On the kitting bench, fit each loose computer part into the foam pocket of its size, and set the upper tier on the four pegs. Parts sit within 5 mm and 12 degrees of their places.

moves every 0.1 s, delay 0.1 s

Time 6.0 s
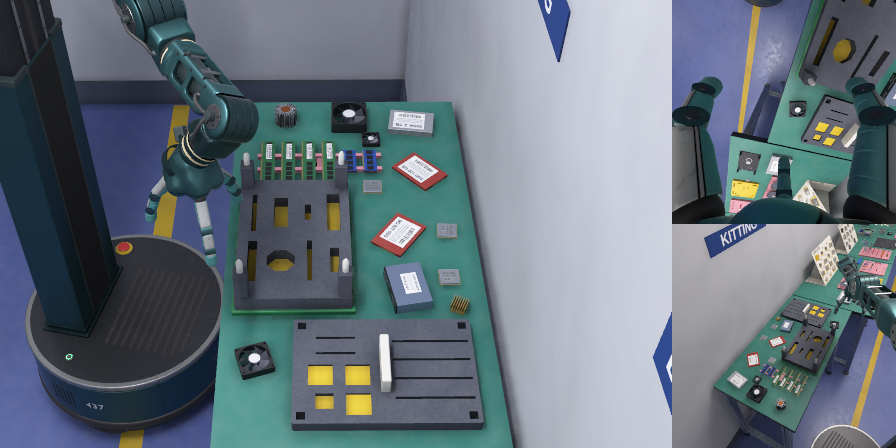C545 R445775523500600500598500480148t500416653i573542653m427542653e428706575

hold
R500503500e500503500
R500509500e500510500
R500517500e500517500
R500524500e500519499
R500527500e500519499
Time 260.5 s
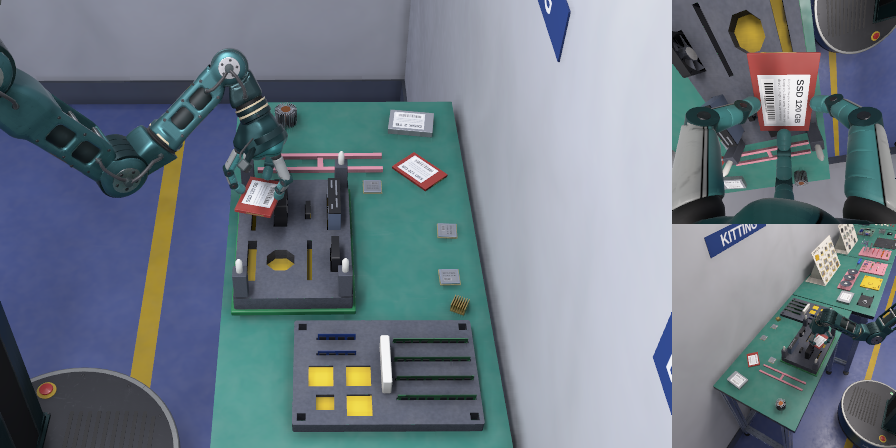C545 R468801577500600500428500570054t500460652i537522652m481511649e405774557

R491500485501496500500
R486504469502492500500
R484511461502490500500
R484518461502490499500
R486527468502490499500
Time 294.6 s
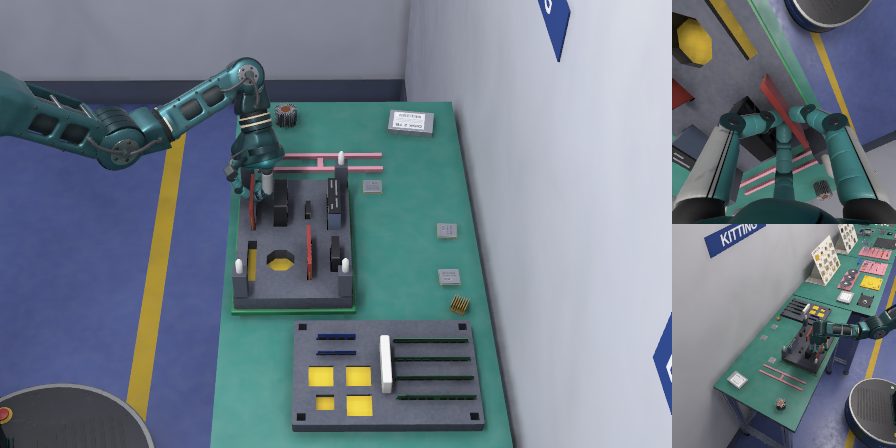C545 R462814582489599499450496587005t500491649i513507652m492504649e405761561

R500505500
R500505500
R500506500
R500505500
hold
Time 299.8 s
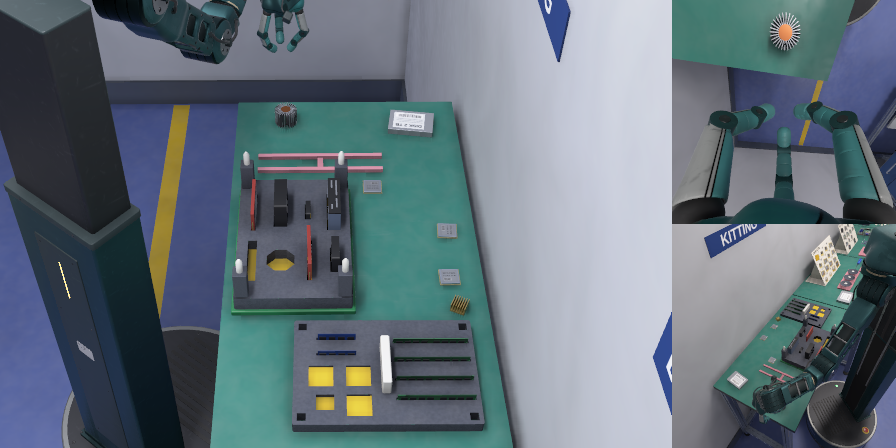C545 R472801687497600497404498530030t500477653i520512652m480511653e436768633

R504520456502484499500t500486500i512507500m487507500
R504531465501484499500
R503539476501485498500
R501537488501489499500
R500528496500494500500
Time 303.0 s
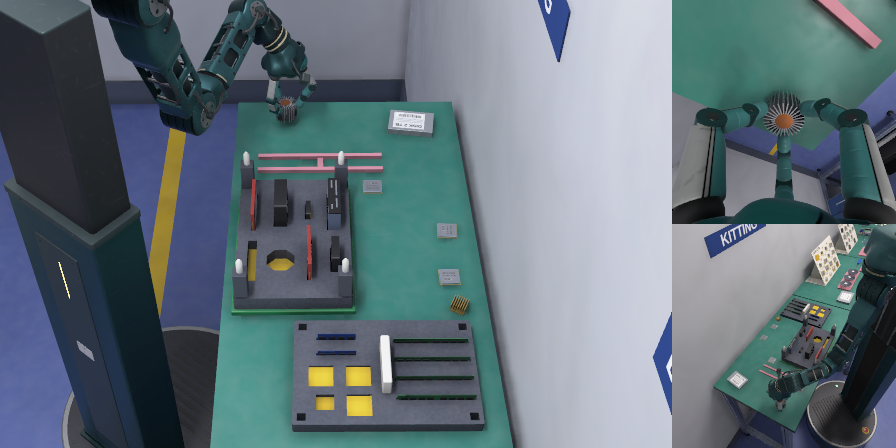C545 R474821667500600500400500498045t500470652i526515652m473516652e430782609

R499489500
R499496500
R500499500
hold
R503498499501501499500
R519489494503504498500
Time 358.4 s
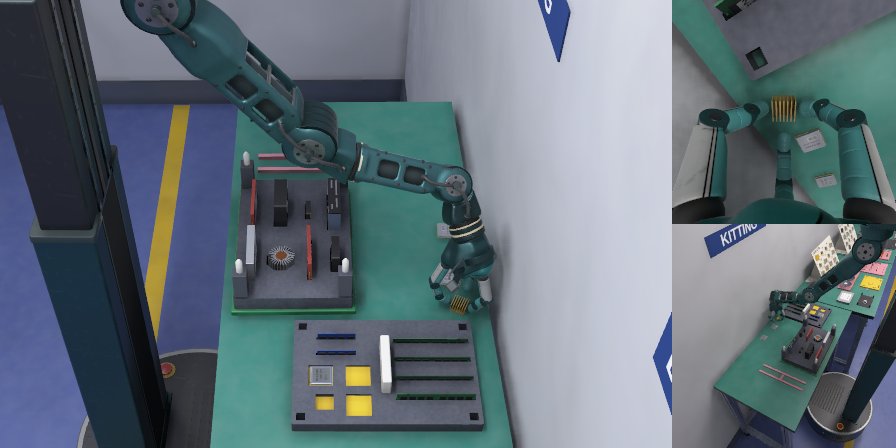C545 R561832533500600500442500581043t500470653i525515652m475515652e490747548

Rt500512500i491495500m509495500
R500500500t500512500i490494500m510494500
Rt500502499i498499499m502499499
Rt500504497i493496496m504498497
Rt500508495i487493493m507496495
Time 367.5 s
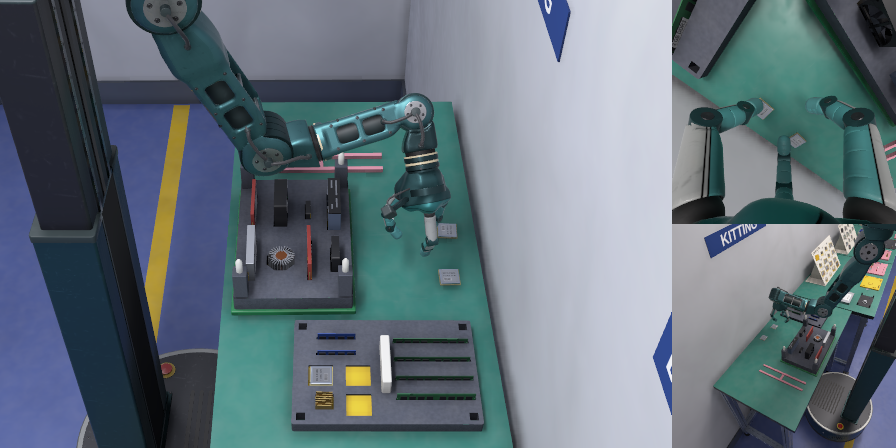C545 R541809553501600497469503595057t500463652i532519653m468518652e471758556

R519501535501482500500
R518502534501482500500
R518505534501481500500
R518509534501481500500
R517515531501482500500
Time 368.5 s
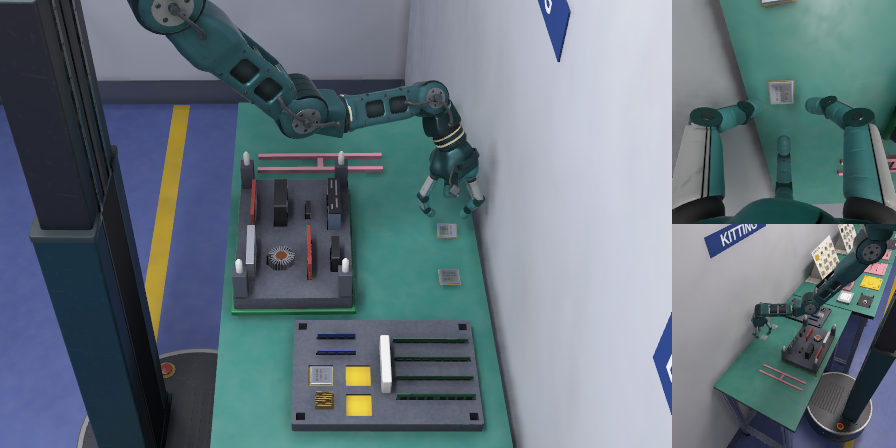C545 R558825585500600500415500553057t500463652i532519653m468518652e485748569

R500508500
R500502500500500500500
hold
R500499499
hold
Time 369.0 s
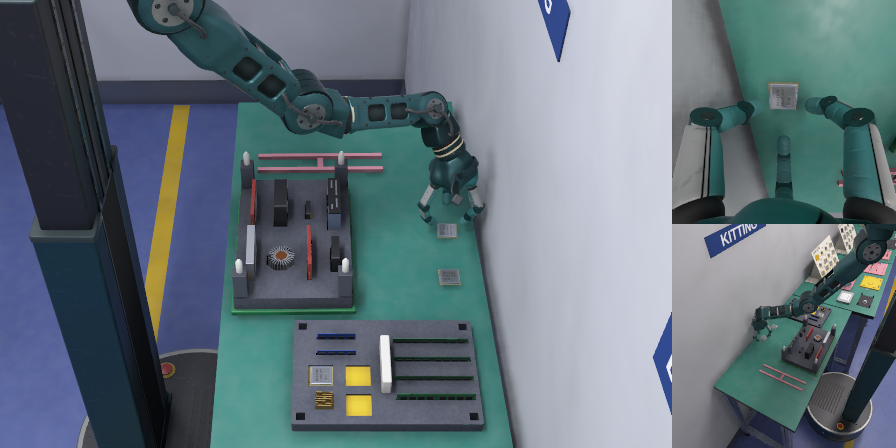C545 R558828585500600500415500552057t500463652i532519653m468518652e486747569

hold
R501505499
R501510499500501499500
R501512499
R501512500
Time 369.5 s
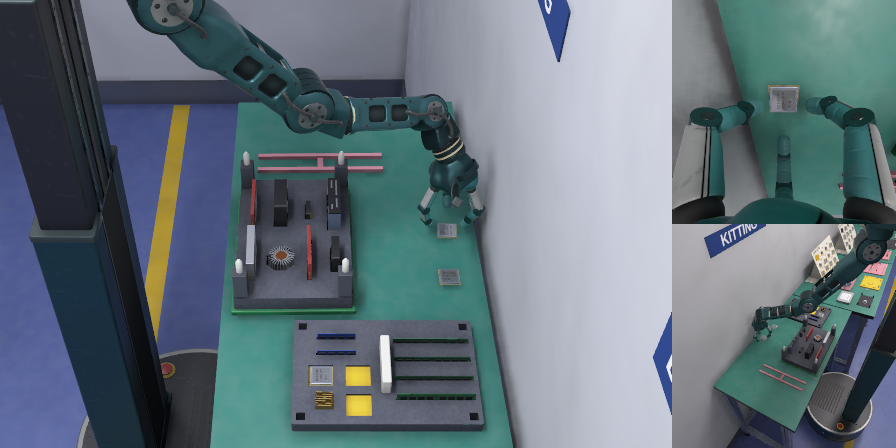C545 R558831584501600500415501553057t500463652i532519653m468518652e488746570

R500509500
R499506500
hold
hold
Ri499500500
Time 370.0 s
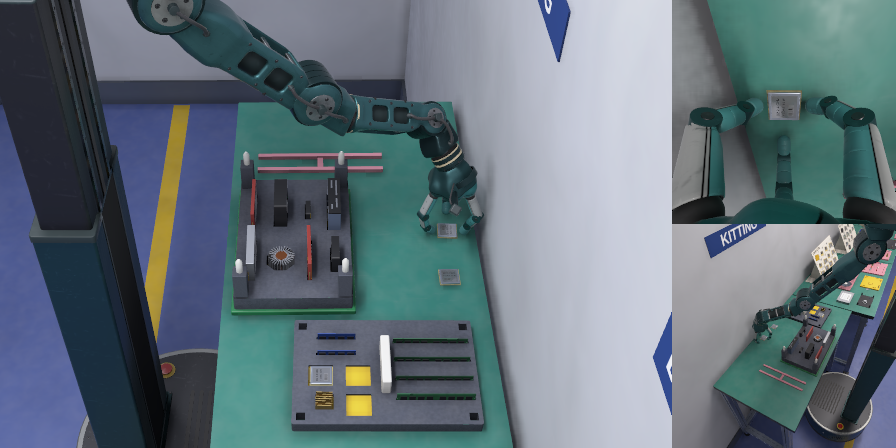C545 R558834584501600500415501553057t500463652i532519652m468518652e490744571

Rt500505500i495497500m504497500
Rt500511500i490494500m509495500
Rt500512500m510494500
Rt500507500i490494500m509495500
Rt500502499i496498499m503498499
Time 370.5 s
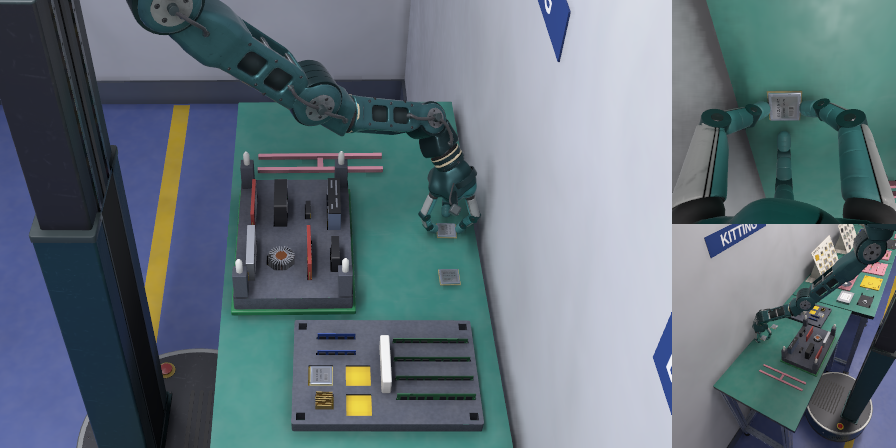C545 R558834584501600500415501553040t500473653i526515653m476514652e490744571

Rt500504498i493496497m504498498
hold
R501500500t500507498i492495497m505497498
R501499500
R500498500
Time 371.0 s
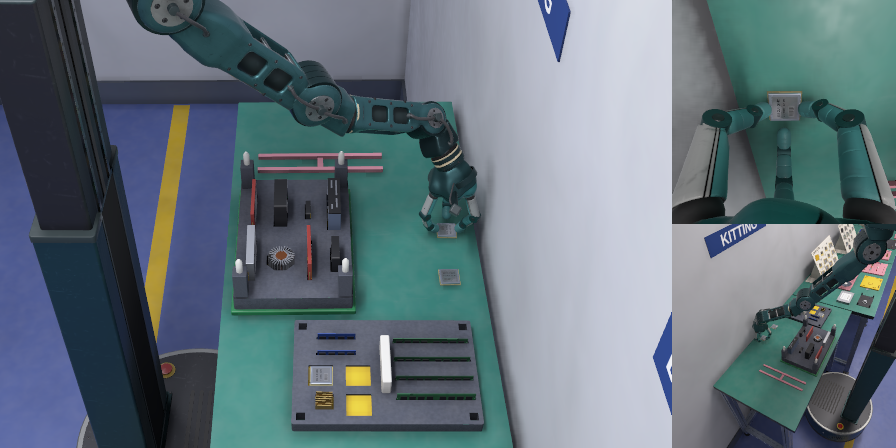C545 R558834584501600500415501553031t500476651i524514652m483510650e490744571

R500498500
R500498500
R501498500t500505498i492495497m502499499
R501498500
R500496500
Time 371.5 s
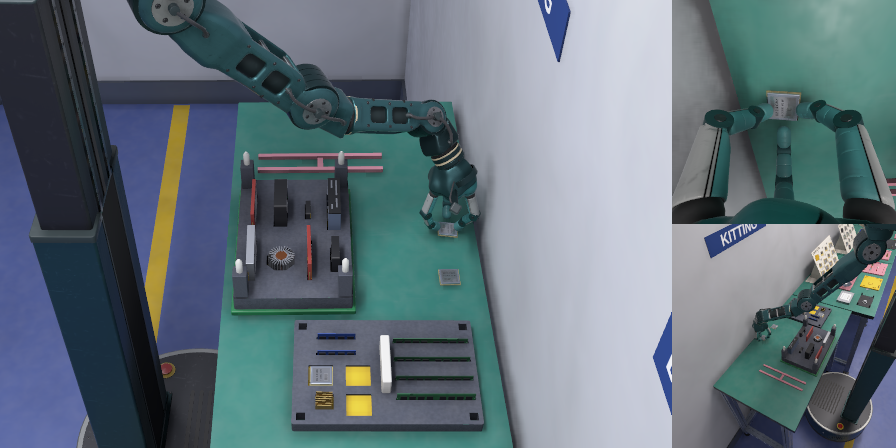C545 R558833584501600500415501553028t500476652i522513652m485509649e489745570

R500495500
R499492500
R500487500
R500487500
hold
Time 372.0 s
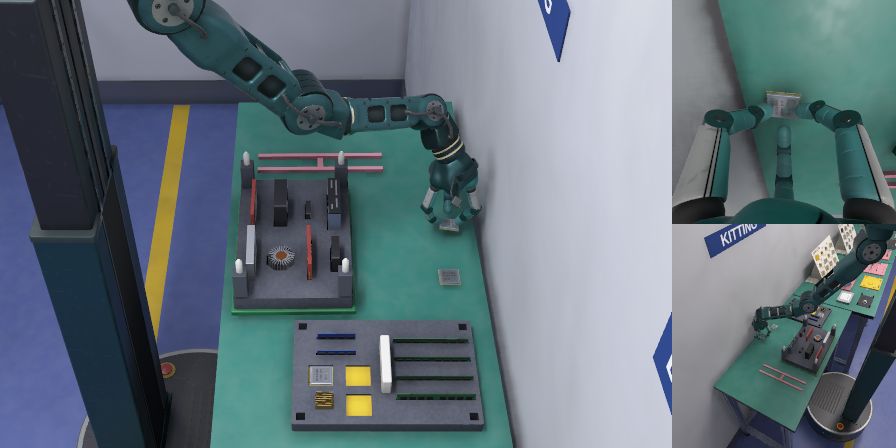C545 R558828584501600500415501553027t500476652i521512652m486508649e486748569

hold
R500500500
hold
R499489496500503500500
R496469489500508499500
R490463478500513498500
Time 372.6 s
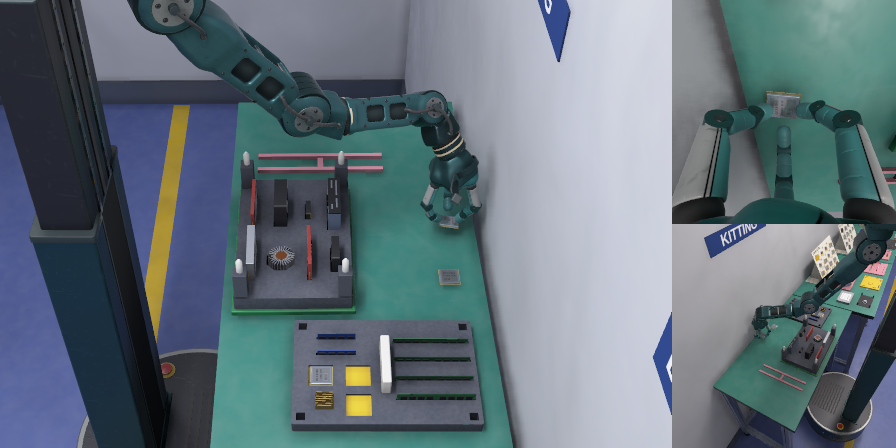C545 R558824583501600500417501556027t500476652i521512652m486508649e483750567

R484473463499516497500
R480486453499518497500
R479495449500519497500
R479499448500519497500
R480500449499518497500
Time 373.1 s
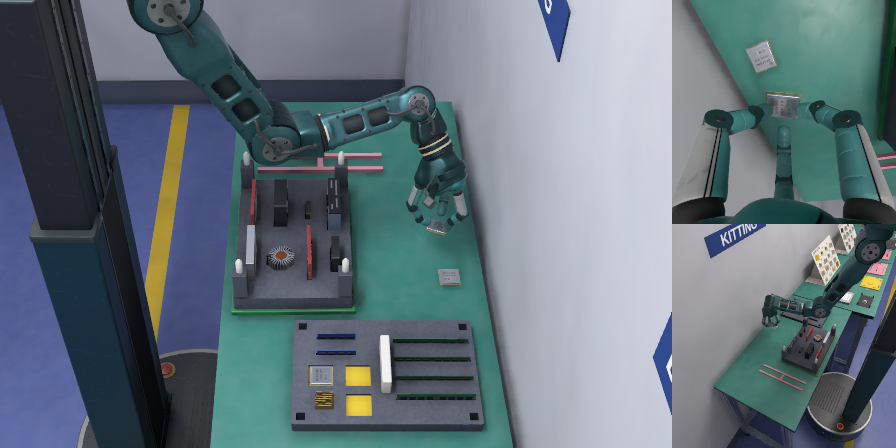C545 R549813561507600499439505579027t500476652i521512652m486508649e469759557

R480501449499518497500
R479501449500518497500
R479500449501519497500
R479500449501519497500
R479500449500518496500
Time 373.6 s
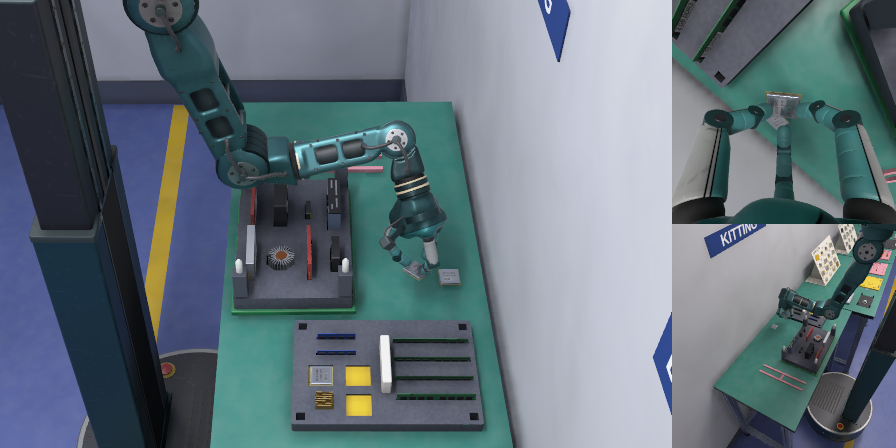C545 R538813533513599497470507595027t500476652i521512652m486508649e459763549

R479501449500518496500
R479500449501518496500
R480500449501518496500
R480500449501518496500
R479500450502518496500
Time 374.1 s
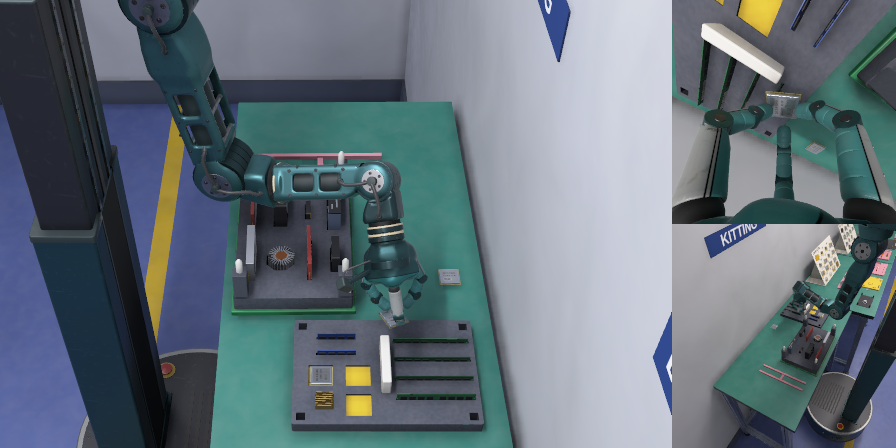C545 R527814505519598494504506600027t500476652i521512652m486508649e454764543

R479501450502518496500
R480503449502518496500
R482510454502517496500
R485521462502517496500
R489527474501513497500
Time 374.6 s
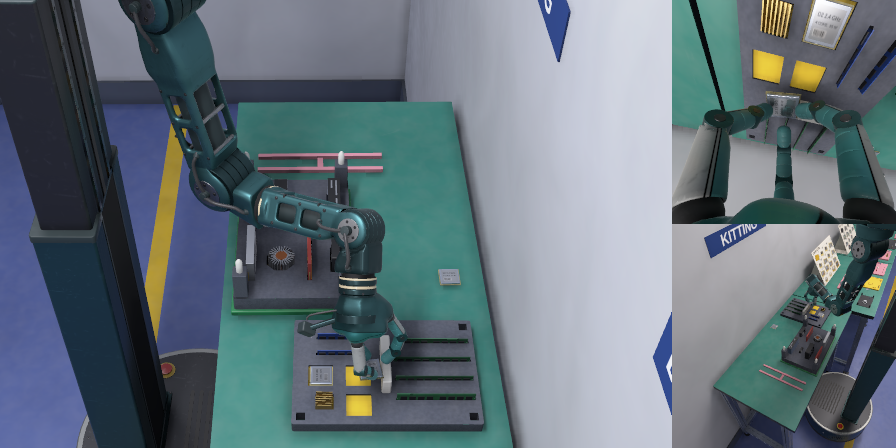C545 R517817479524597492536499593027t500476652i521512652m486508649e455763536

R495525487500508498500
R498517497
R500507501
R500502501
hold
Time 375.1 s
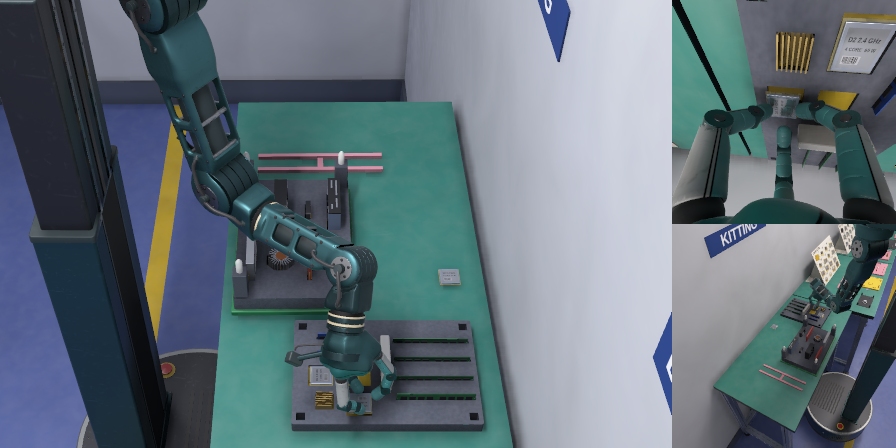C545 R515826474526596490545497589027t500476652i521512652m486508649e455763535

hold
R500499500500501499500
R498498501500501497500
R497499502500501497500
R498502501
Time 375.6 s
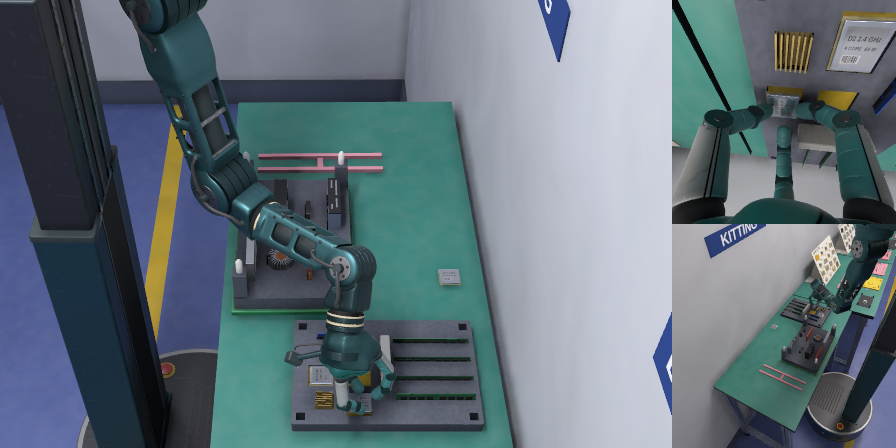C545 R514826474528595490546496589027t500476652i521512652m486508649e454763536

R500503500
R500504500
R500504500
R500504500
R500503500
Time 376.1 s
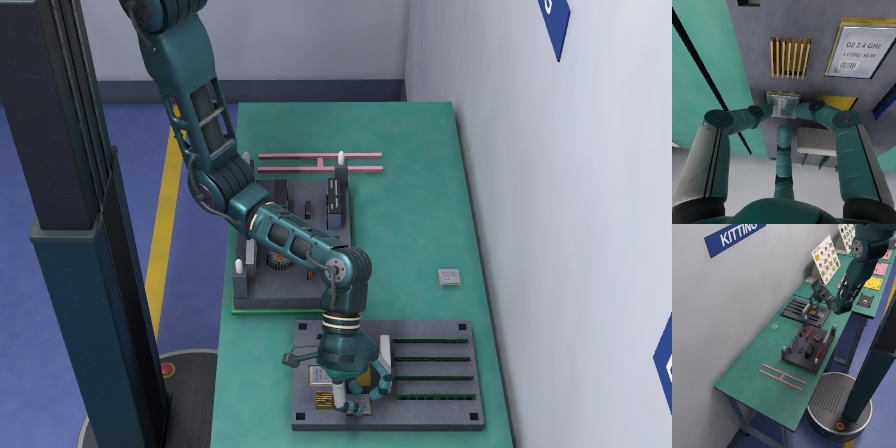C545 R514828474529595490546495588027t500476652i521512651m486508649e454763536

hold
hold
hold
hold
R500500500
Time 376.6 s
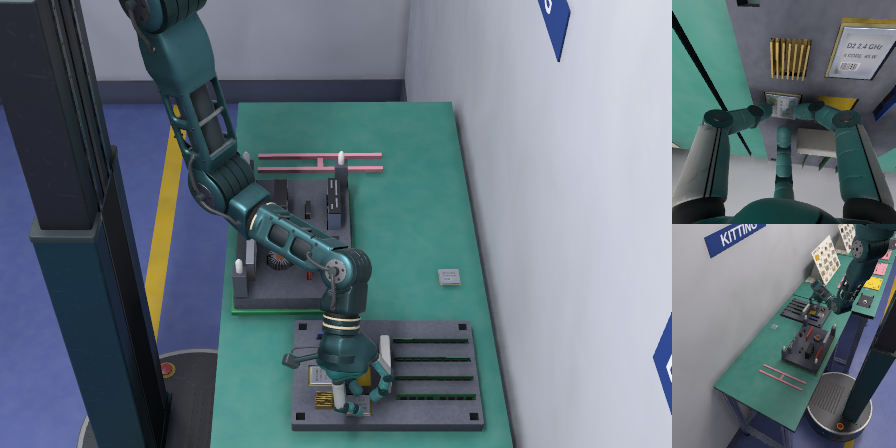C545 R514828474529595490546495588027t500475652i520512651m486508649e454763536

hold
hold
hold
Rt500507498
Rt500504498i497498499m497502501
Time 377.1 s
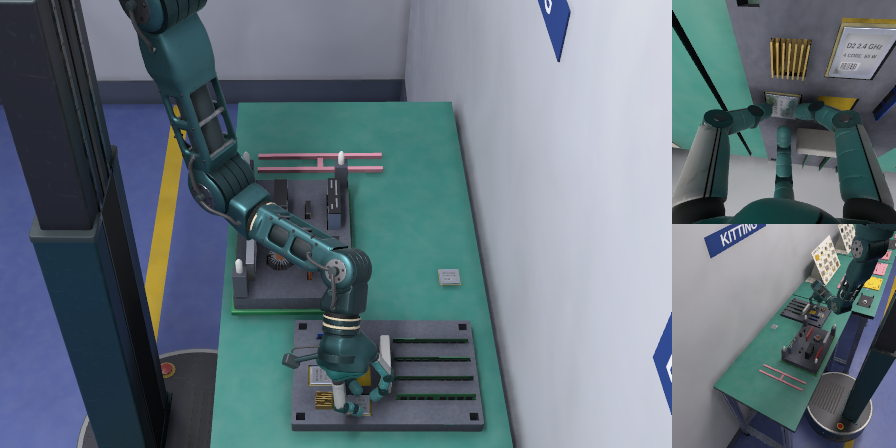C545 R514828474529595490546495588027t500475652i520512651m486508649e454763536

Rt500497500i504502501m490506503
Rt500490500i510506501m485509503
Rt500489501i511506502m486508503
Ri512507502
Rt500497500i512507503
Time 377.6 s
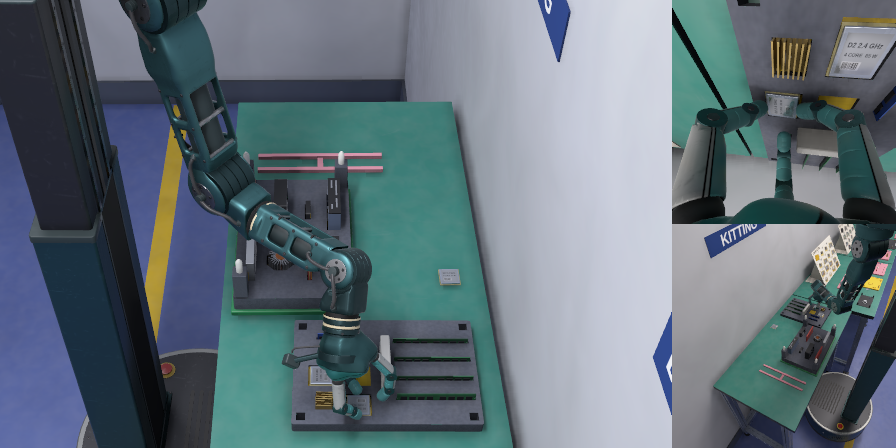C545 R514828474529595490546495588046t500466653i523513650m471516652e454763536

Ri513508503
Ri514508503
R499501502i514508503
R499498502t500499500i515509503
R502484508i515508503
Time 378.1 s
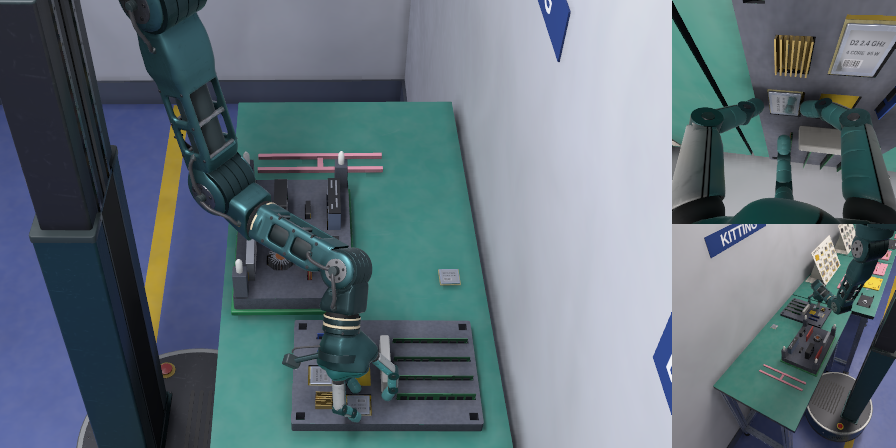C545 R514827474529595490546495588054t500464652i530517652m469518653e454763536

R507468515
R514467527i498499500
R520480539i492495499
R524491546500498501500i491495499
R525497546499495502500i494497499
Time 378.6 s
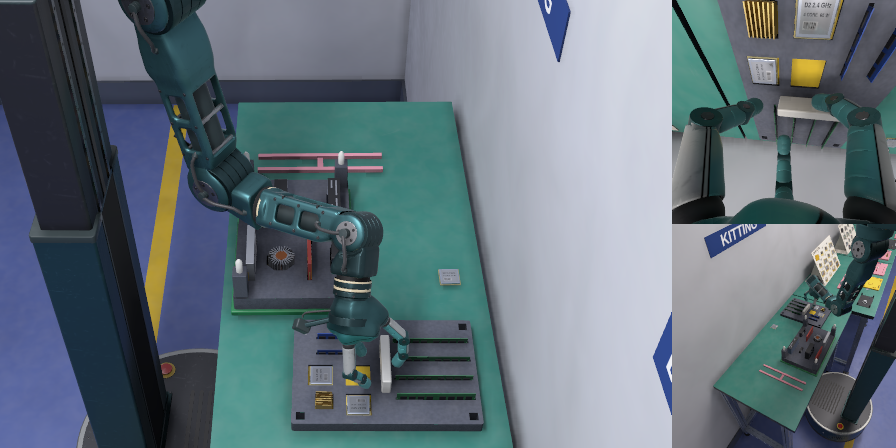C545 R521815487529595489546496589060t500463652i536521653m469518653e454764540

R523500542499490504500
R521500538498485505500
R520500536498483506500
R519500535498482506500
R519500535499482507500
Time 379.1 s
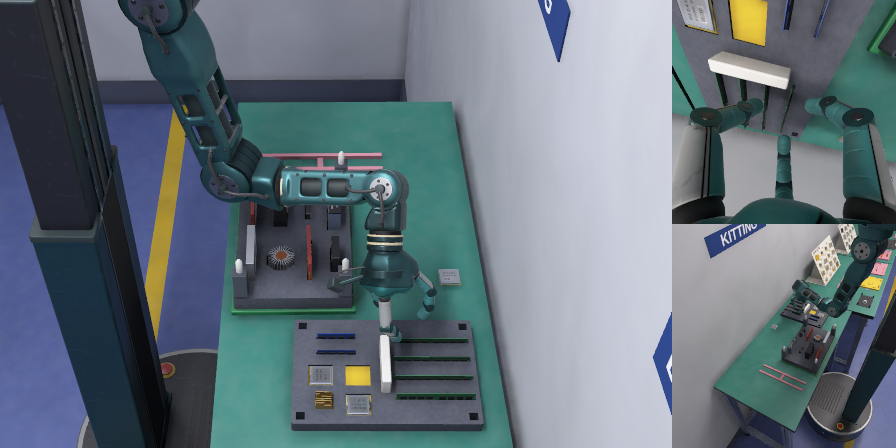C545 R532815509522597491525503597057t500463652i532519653m469518653e460763544

R519500535499482507500
R520500535499482506500
R519500536500482505500
R519500536500482505500
R519501535500481506500
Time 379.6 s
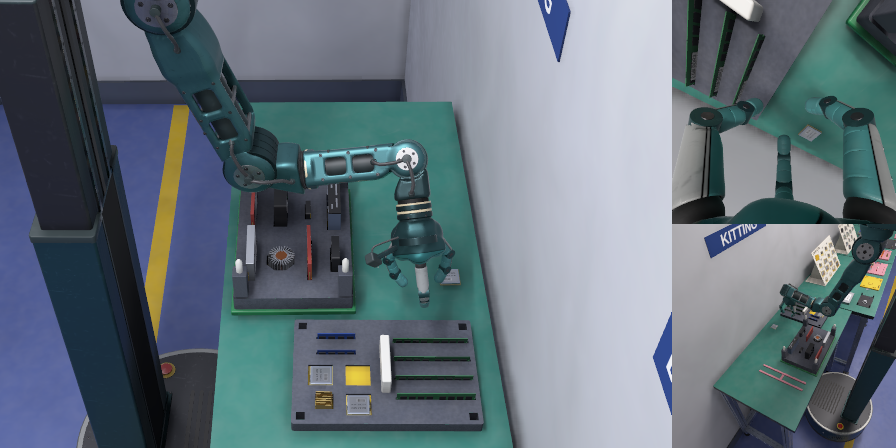C545 R542815529513599495490506599057t500463652i532519653m469518653e468760549

R519504534500482506500
R519508533501482505500
R516516530502482505500
R513524525502482505500
R509526515501486503500
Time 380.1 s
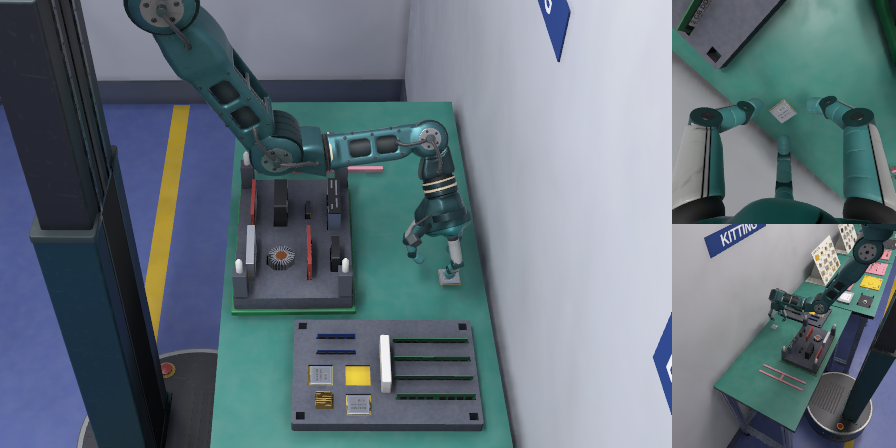C545 R552820546503600498456503590057t500463652i532519653m469518653e478755554

R504524506501492502500
R500516501
R500506500501499499500
hold
R500500500500500500500
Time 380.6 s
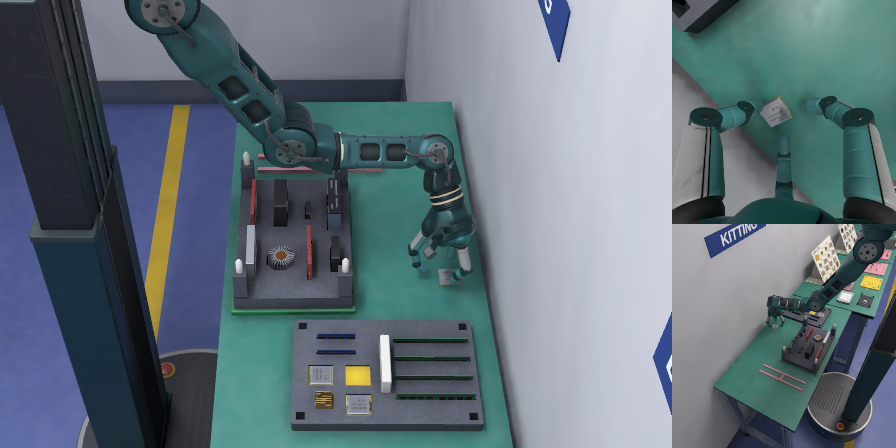C545 R553829549500600500446500584057t500463652i532519653m469518653e480754555

hold
hold
R500509499500501500500
R500516499500502499500
R500513500
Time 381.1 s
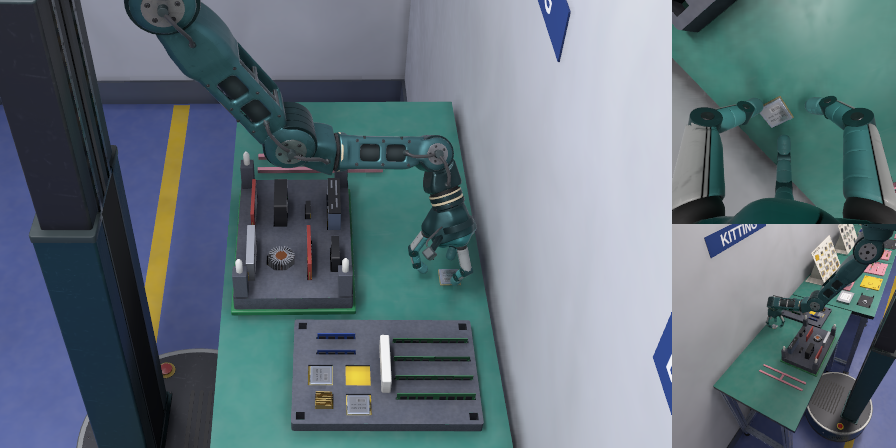C545 R553831549500600500447500585057t500463652i532519653m469518653e482753555

R500507500
R500503500
hold
hold
Rt500503500i497499500m503498500
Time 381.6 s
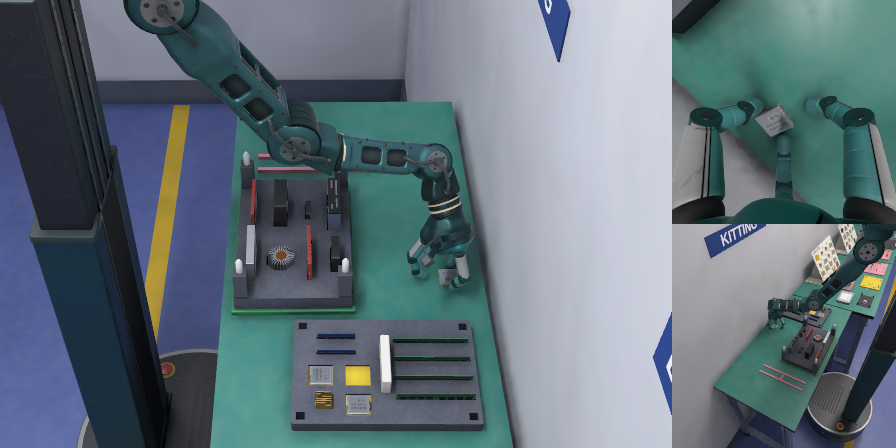C545 R553834549501600500448500585057t500463652i532519652m469518653e483752555

Rt500508500i493496500m508496500
Rt500512500i490494500m511494500
Rt500511500i489494500m509495500
Rt500505500i495497500m502499500
Rt500499499i495497500m500500499
Rt500504499i497499499m506497498
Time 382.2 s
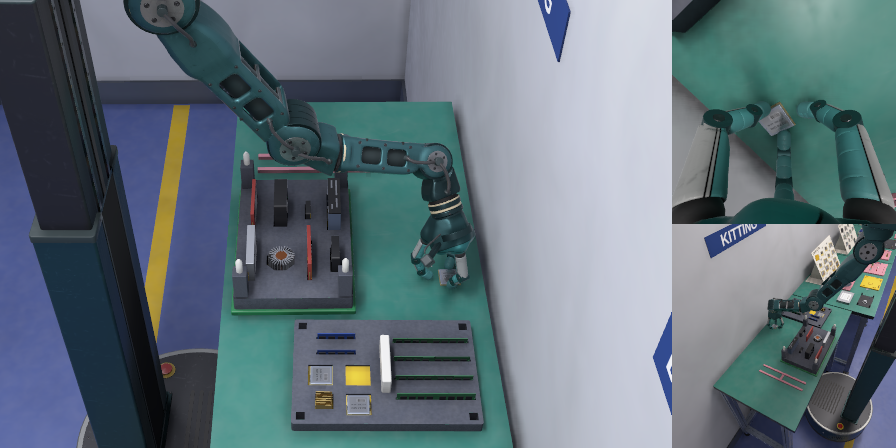C545 R553834549501600500448501585038t500473653i522513653m475514653e483752555

Rt500508497i494496497m511494496
hold
R499500500m509495497
hold
R499500500
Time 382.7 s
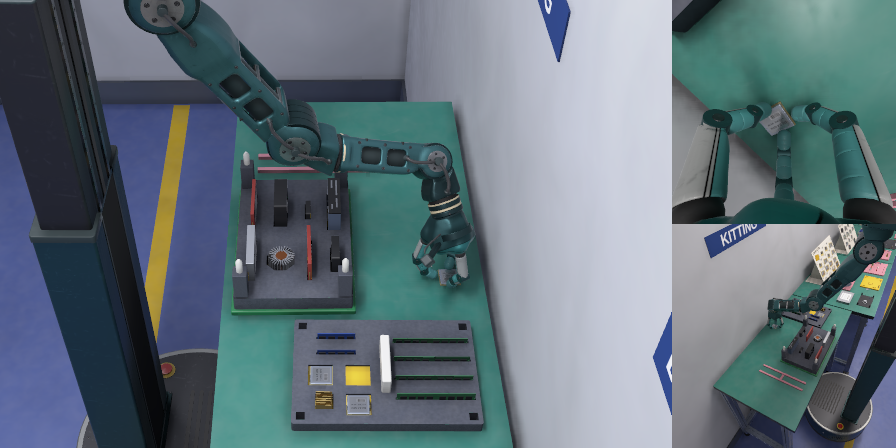C545 R553833549501600500448501585029t500476651i516509650m478513652e483753555

R499499499
R499499499
R499498499
R500497500t500506498i498499499m509495496
R500497500
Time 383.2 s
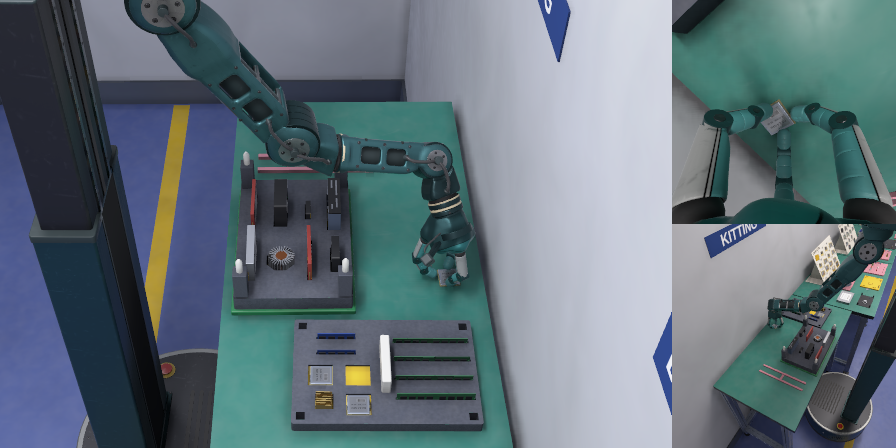C545 R553833549501600500448501585028t500476652i516509650m479512652e482753555

R500496500
R500494500
R500489500
R500486500
R499490500
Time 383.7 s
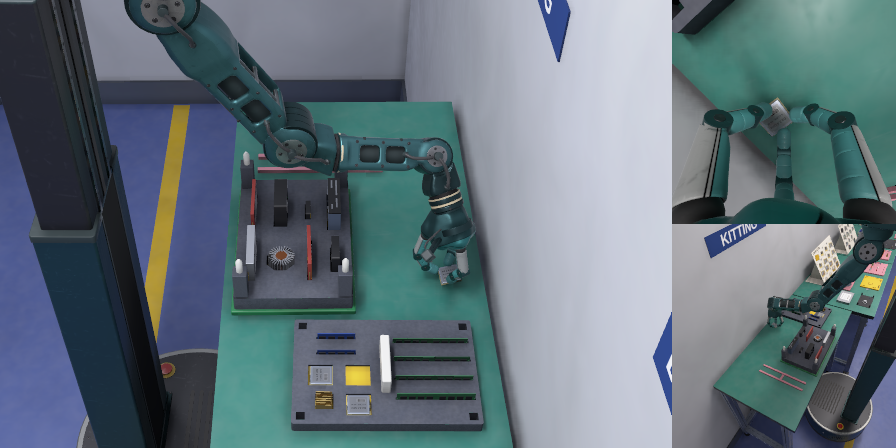C545 R553829549501600500448501585026t500475652i514508649m480511651e480754555

hold
hold
hold
R497481495499500502500
R491463487498501503500
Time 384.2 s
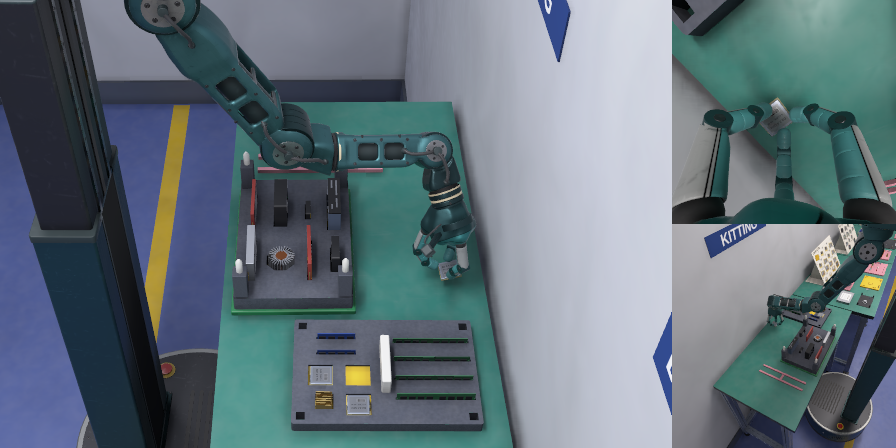C545 R553824548500600499448501585026t500475652i514508649m480511651e479755554

R481466474498501504500
R472479462498501505500
R468490456498502506500
R467497454497502506500
R467500455497502506500
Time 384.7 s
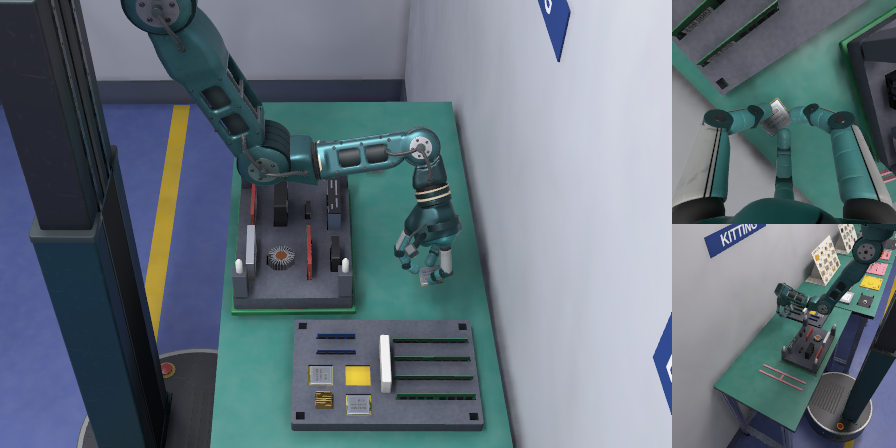C545 R538814529491600495450500587026t500475652i514508649m480511651e469760548

R468500456497502505500
R468500456497501505500
R467500455497501505500
R467501455497502505500
R468504456496502505500
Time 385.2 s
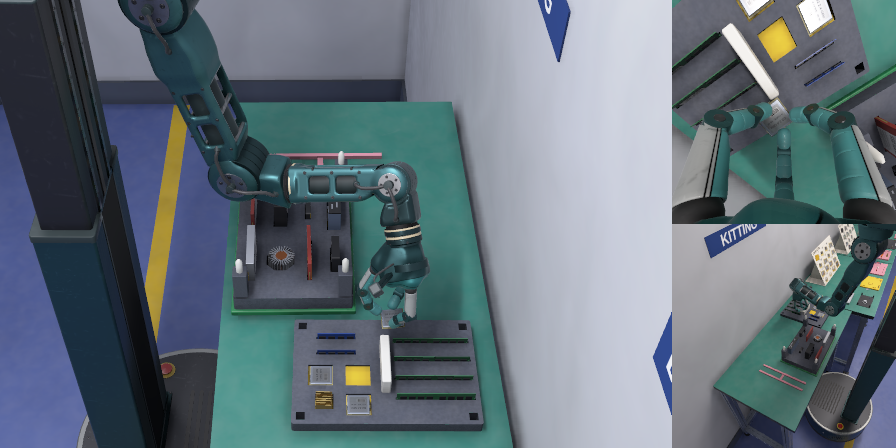C545 R520814504482598492453499588026t500475652i514508649m480511651e459763542

R472513459496501505500
R476523467497501505500
R485527480498501504500
R494525492
R500515498
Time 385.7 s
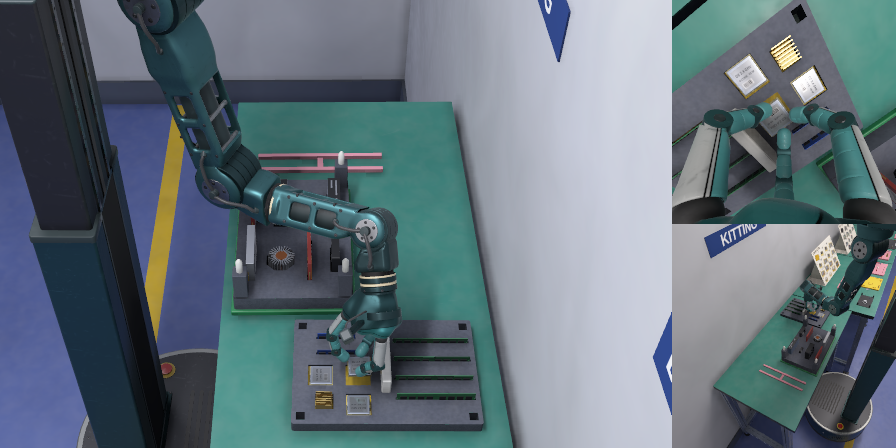C545 R510823490474596488455499589026t500475652i514508649m480511651e457763540

R501505500499500500500
hold
hold
R499500501
R499501501500500501500
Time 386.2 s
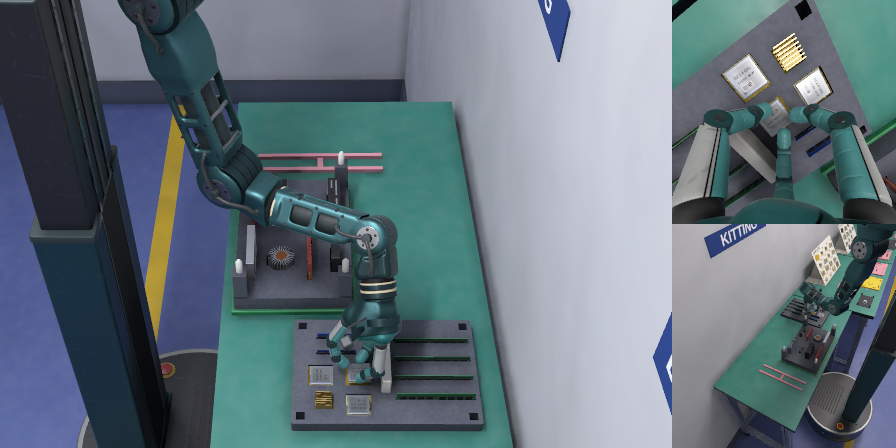C545 R510826489474596487455500589026t500475652i514508649m480511651e457763540

R499503501501501502500
R500504501
R500504501
R500504500
R500503500
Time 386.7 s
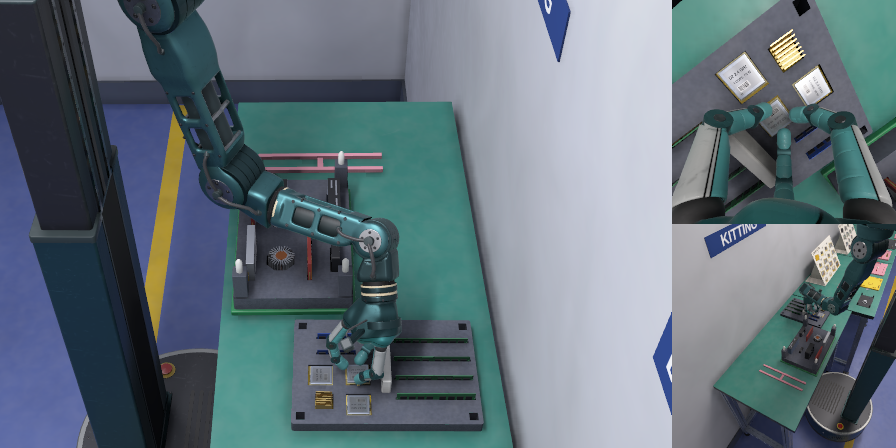C545 R510828490473596488456498590026t500474652i514508649m481511651e458763539

R499503500
hold
hold
hold
hold
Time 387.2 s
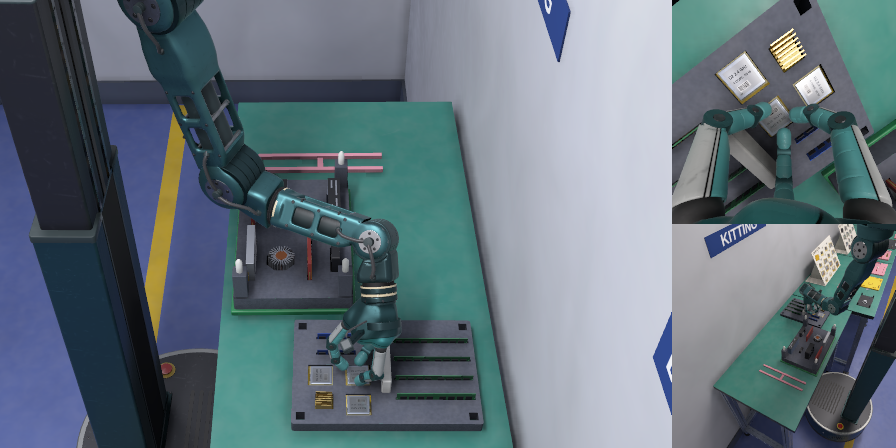C545 R510828490473596489456498590026t500474653i514508649m481511650e458763539

R500500500
hold
hold
hold
R500500500
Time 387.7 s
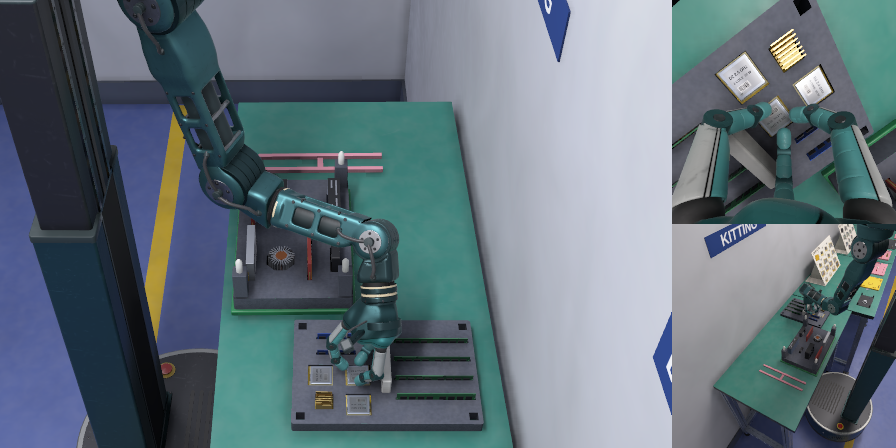C545 R510828490473596489456498590026t500474653i514508649m481511651e458763539

hold
hold
hold
hold
Rt500507498i501501501m505497499
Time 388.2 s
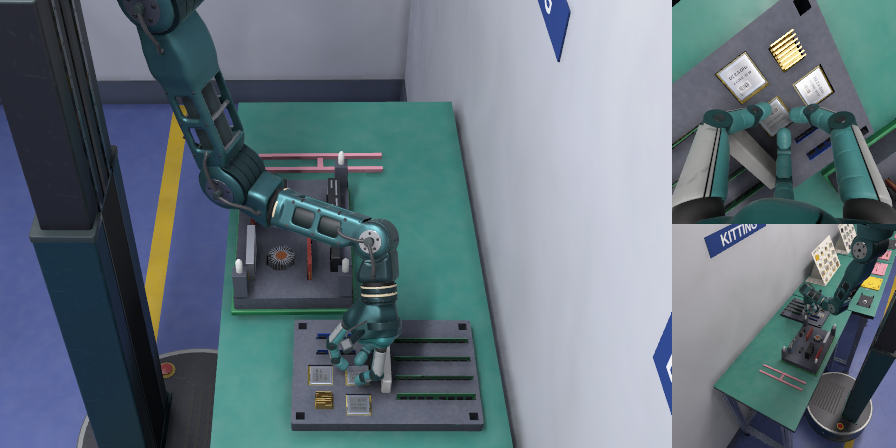C545 R510828490473596489456498590026t500474653i514508649m481511651e458763539

Rt500501499i507504502m499501500
Rt500493499i514508503m491505501
Rt500490500i515509503m488507502
Rm486508502
Rm486508503
